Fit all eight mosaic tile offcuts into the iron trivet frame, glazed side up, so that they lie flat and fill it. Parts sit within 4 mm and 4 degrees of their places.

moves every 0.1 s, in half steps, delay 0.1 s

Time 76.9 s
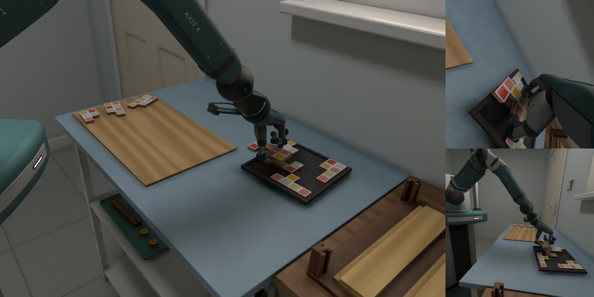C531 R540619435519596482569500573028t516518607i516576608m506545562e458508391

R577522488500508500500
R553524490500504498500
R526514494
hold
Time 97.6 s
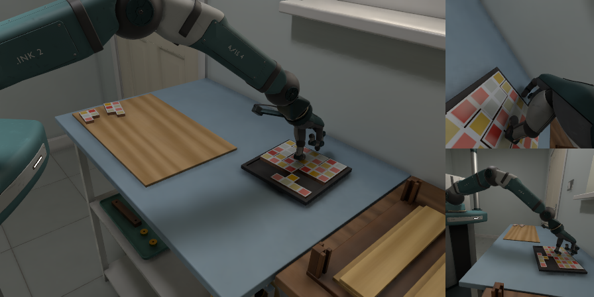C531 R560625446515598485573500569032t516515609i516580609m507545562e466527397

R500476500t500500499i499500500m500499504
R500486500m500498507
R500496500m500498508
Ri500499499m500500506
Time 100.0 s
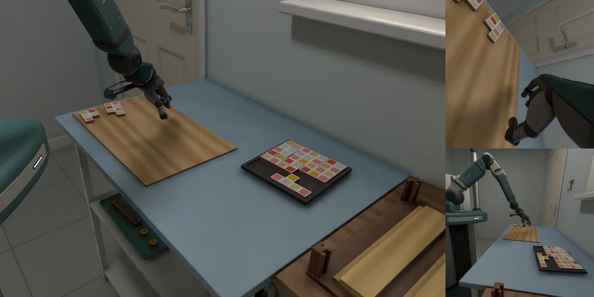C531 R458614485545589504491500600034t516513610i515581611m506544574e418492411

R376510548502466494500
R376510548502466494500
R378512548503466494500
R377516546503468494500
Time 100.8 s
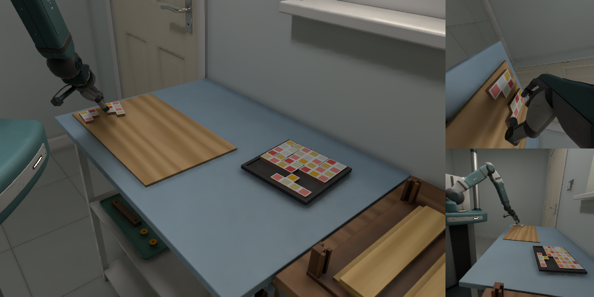C531 R409621504547583529447501585034t516513610i515581611m506544574e399499423

R475512508
R490504503500498500500
hold
hold
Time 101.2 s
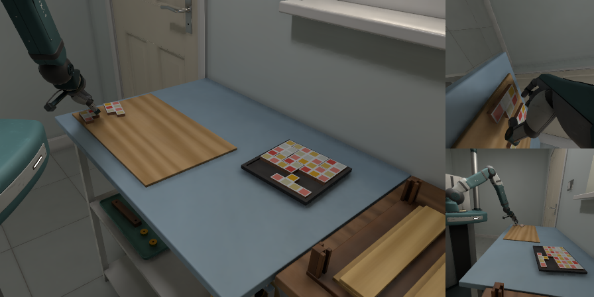C531 R405623506546583531444500583034t516513610i515581611m506544574e397500424

R498506498
R498514498
R500518498
R500518498
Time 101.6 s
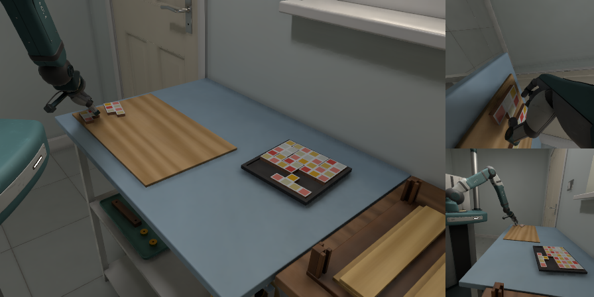C531 R404625506546583531444500583034t516513610i515581611m506544574e397501425

R500512500
hold
hold
Rt501504496i501495496
R502498498
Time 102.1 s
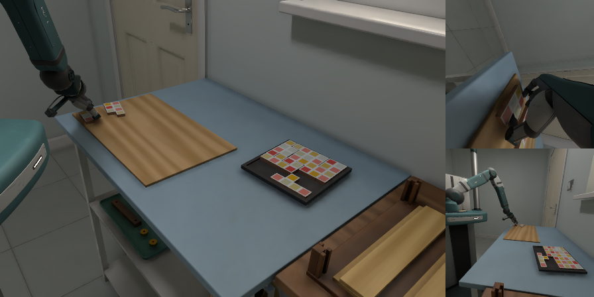C531 R404627506546583531444500583034t516513610i515581611m506544574e397503427

Rt500504497
Rt499500500i499501500
R500500500t499501501i500498501m500500499
R500500500500502502500t499504500i500495500m500500497
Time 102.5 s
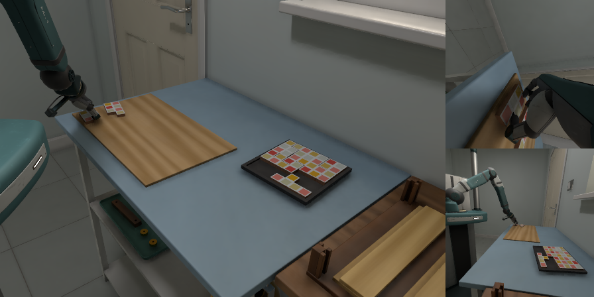C531 R404627505546583531444500583029t516517607i516578608m506544574e397503427

R502500500493512513500t500505500
R504500498488522523500m500500497
R504498498485532531500t501506498i501494497m500500497
R506498498485540535500m500500497
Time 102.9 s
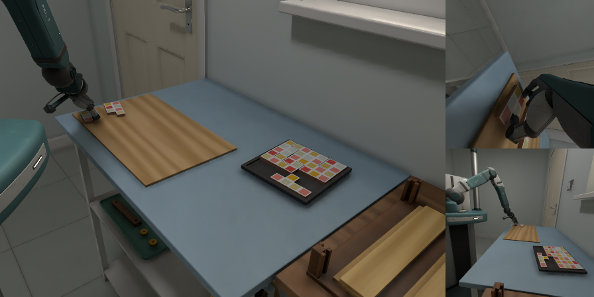C531 R405628505539590521454499589028t515517608i516577608m507544570e398502426

R506498498487544537500m500500497
R506500496491546535500i501495499m500500497
R505500494495546535500
R505500492499548534500m500500497
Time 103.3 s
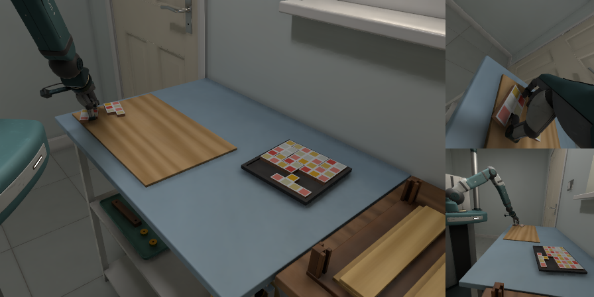C531 R405628503516599503487500599028t516518607i516576607m507544567e400502425

R503500492501548534500t501506499i501493499m500500497
R503500494503546534500
R503502494507546534500
R503502492511546533500m500501499
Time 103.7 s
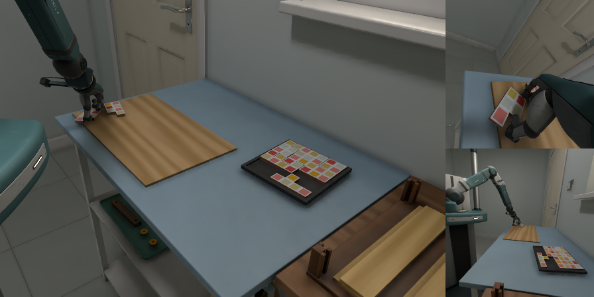C531 R405628502491600502523500597027t516518607i517576608m507544564e402501425

R503502490515546535500
R501504490517544535500
R499504492521542534500
R499504492525540534500
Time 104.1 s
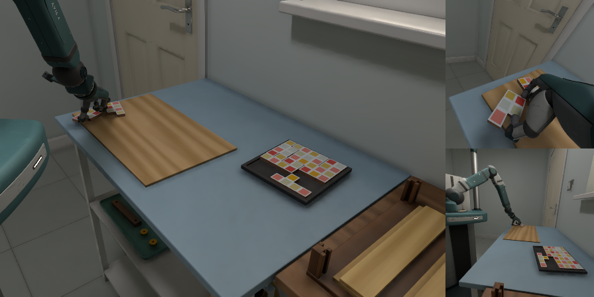C531 R404627501471594517551500586028t517518607i517576608m507545563e403501425

R499504492525534530500
R500504494522524524500
R500504496515514515500
hold
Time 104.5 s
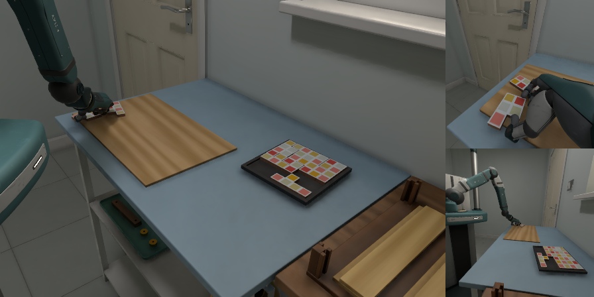C531 R404627501458580544572500569028t517518607i517576608m507545563e403504427

hold
Rt500505499i500495499
Rt500502500i500498500
Rt500499500i500501500
R500498500t500497502i500503501
R500486500t499495503i499505503
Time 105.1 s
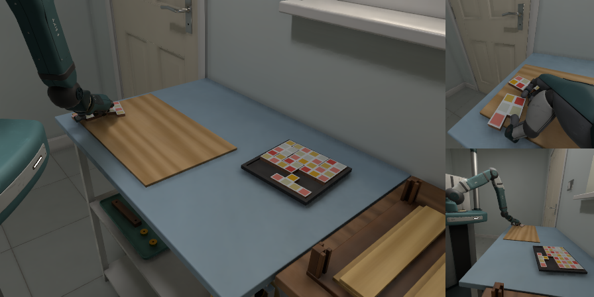C531 R404627501458579545573500569029t517517607i517577608m507545563e403504427

R498474500498498498500
R496476500489488489500m500499505
R496486504480476478500m500498507
R495494506473462466500t499500500i499500500m500499509
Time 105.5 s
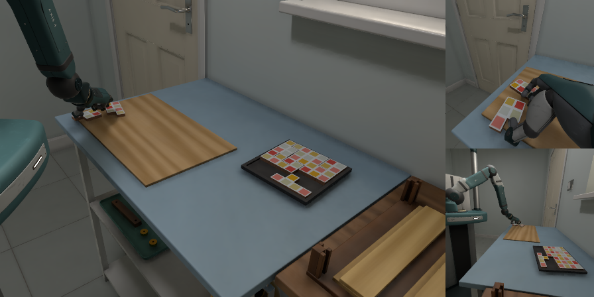C531 R403623500460583538568500573035t516513610i516581611m507544565e403501424

R495494506471452458500
R493494507472444454500m500501504
R493496507478438454500
R492498505486436453500m500500502
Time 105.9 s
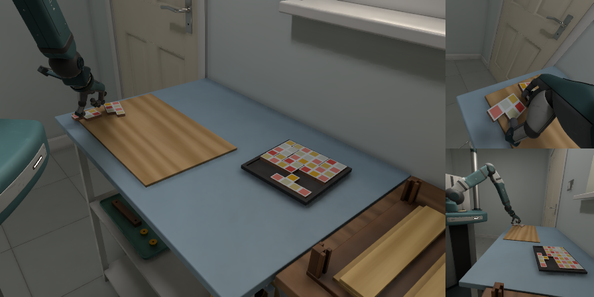C531 R403623501481598508536499593035t515513610i515581611m507544573e401498422

R492498505492436454500
R490500503498434454500
R490502501502434452500
R492502499510436451500
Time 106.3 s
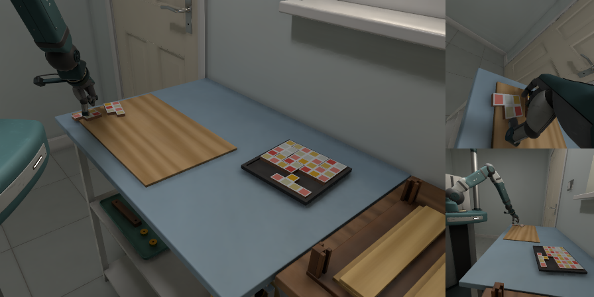C531 R403623501515599503486499599034t515513610i515581611m507543574e399498422

R492502499516440451500
R492502499522444450500
R492504499528450452500
R494506498529462460500
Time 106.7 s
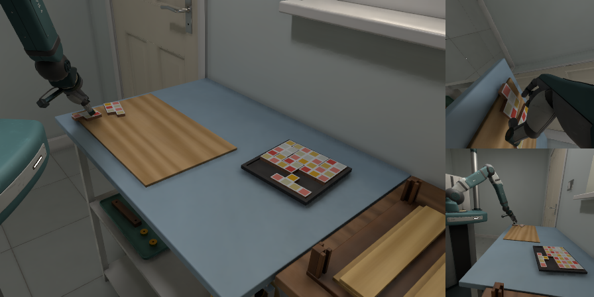C531 R402623502547582534441500581034t515513610i515581611m507543574e396499423

R496508498523474468500
R498514498515486483500
R500518498
R500518500
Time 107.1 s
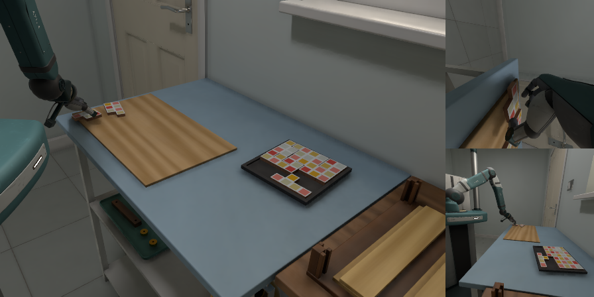C531 R402625503553569549432500573034t515513610i515581611m507543574e395503427

R500516500
hold
hold
hold
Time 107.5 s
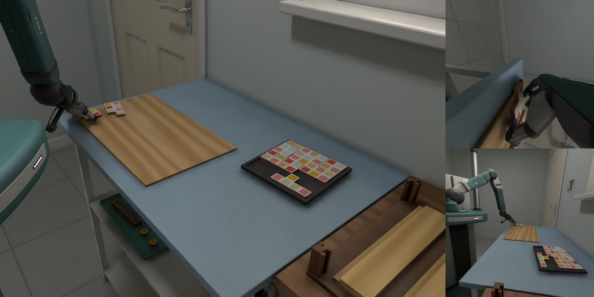C531 R402627503553569549432500573034t515513610i515581611m507543574e395505428

R500500500t501505497i501495497
R500502500
hold
Rt500499500i500501500
Rt500502500i500499500m500500499
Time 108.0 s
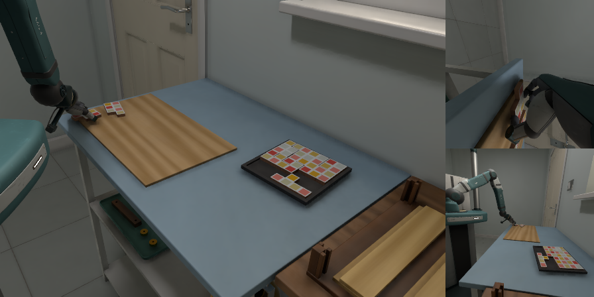C531 R402627503553569549432500573029t516516608i516577608m507543574e395505428

R500500500498502502500t500504500i501496500m500500497
R502500500493506509500t500506499i501495499
R502498500485514517500m500500497
R500498500480522528500m500500497
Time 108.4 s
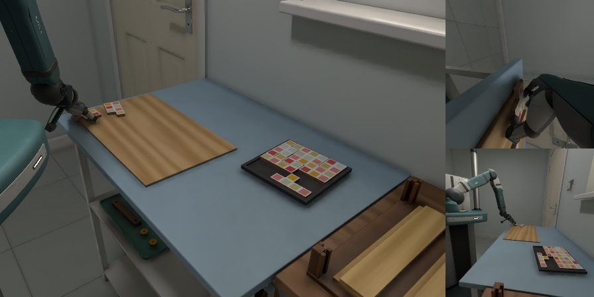C531 R402628503551574544434500575028t516517608i516577608m507543572e396504427

R500498500477528532500t501506498i501494497m500500497
R500498500479530532500t501507498i501493498m500500497
R500498500483532532500i501493498m500500497
R500500500486530527500
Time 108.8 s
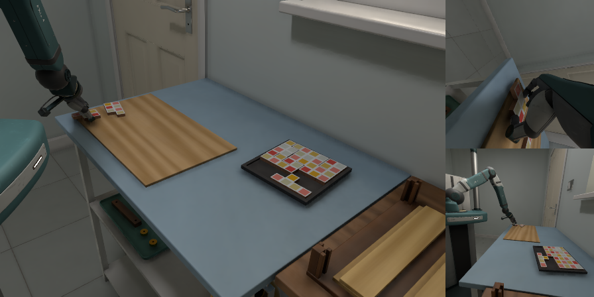C531 R401628502539590522452500588027t516518607i516577608m507544568e397501425

R500500500490526523500m500500497
R500500500495516512500
R500500500m500500497
R500500500500500500500
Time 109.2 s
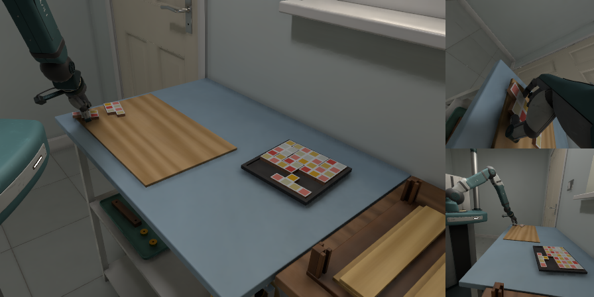C531 R401628501529595510466500594027t516518607i516577608m507544565e397501425

hold
Rt500505499i500495499m500501499
R498500500500498498500t500502500i500498500m500501500
R498500498502496496500t500499500i500501500m500500501
Rt500497501i500502501
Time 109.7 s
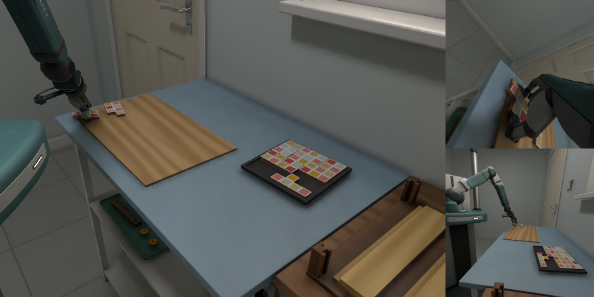C531 R401628501529595511465500594029t516517607i516577608m507544563e397501425

R498500500500498498500i500502501
hold
R500500500500500500500
Rt500504499i500495499m500500510
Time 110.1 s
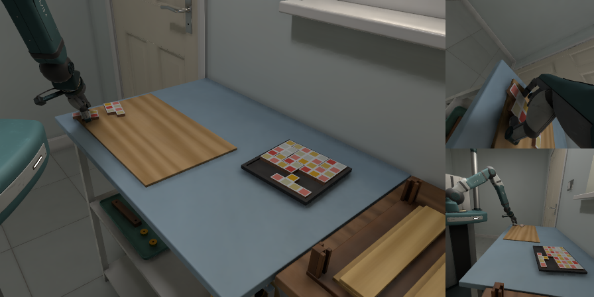C531 R401628501530595512464500593032t516515608i516579609m507544564e397501425

R500500498
R498500498500498498500t500504499
R498500498t500501500i500499500
Rt500505500i501495499m500500498
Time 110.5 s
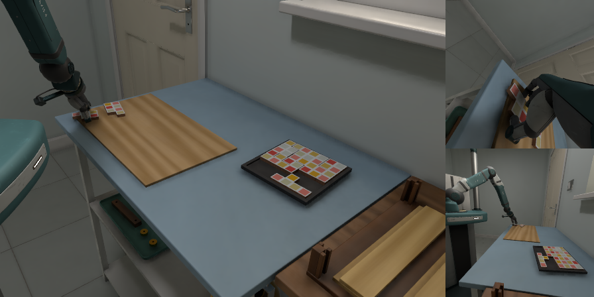C531 R400628501531594512463500593029t516516607i516577608m507544574e397501425

R500494498t500509499i501491498m500500497
R502486498t500510498i501491497m500500497
R517476491500504500500t501511497i502490496m500500497
R538470479500508500500m500500497
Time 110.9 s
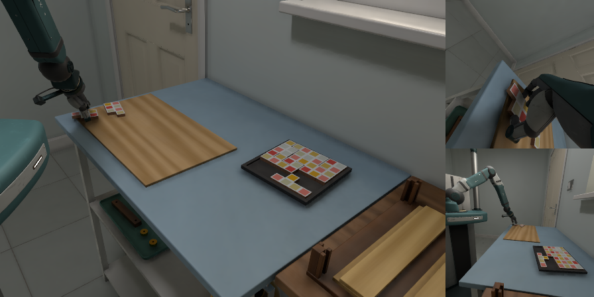C531 R401626501531594512463500593028t516517608i516576608m507544571e398499423

R563470465500514500500t501512496i502489496m500500497
R581476455500518500500m500500497
R590482450500520500500m500500497
R594486448500522500500
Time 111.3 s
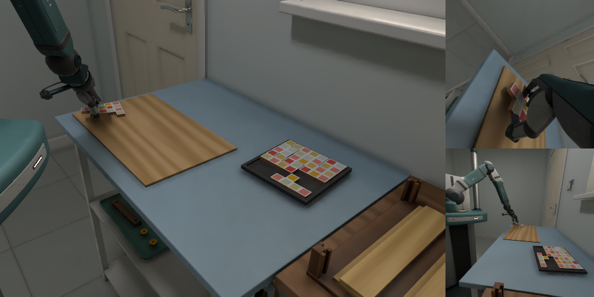C531 R415621493532594509474500597027t516519607i516577608m507544567e404493417

R596488448500522500500t501510497m500500497
R598490448500522500500
R598492446500524500500
R598494446500524500500m500501498
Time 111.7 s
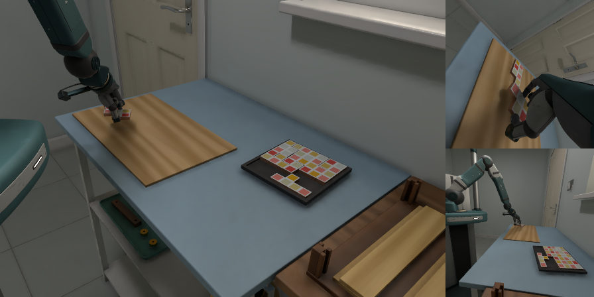C531 R435618482532595504491499600027t517519607i516577608m507544564e413490411

R598496446498524498500
R600496448498524498500
R600496448500524498500
R598496446500524498500
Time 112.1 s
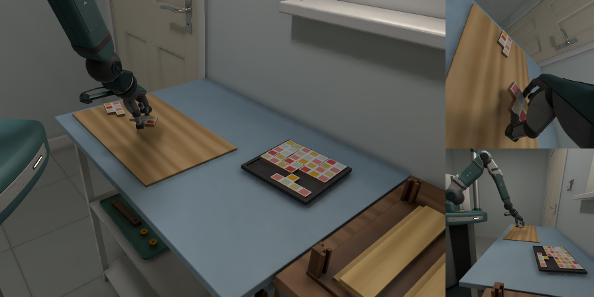C531 R453618472532595498507500600027t517519607i516577608m507545562e419489407

R598498446500524500500
R598498446500524500500
R598498444500524498500
R598498444500522498500
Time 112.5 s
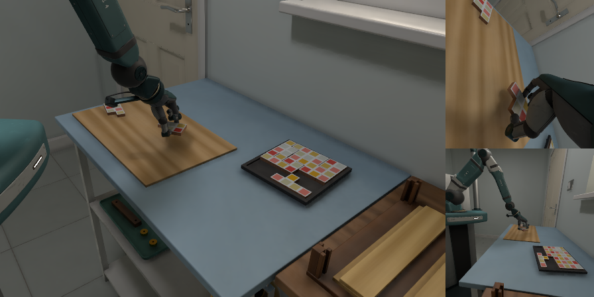C531 R474617461531595492525500597027t517519607i516577608m507545562e427489402

R598500446500522500500
R598502444500522500500
R598502444500522500500
R596500444500520498500
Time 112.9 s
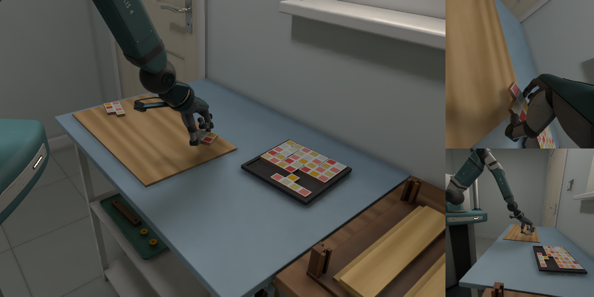C531 R497617448529595486543500590027t517519607i516577608m507545562e438492396

R596502444500520498500
R596502446500520500500
R596504444500518500500
R596504444500518498500
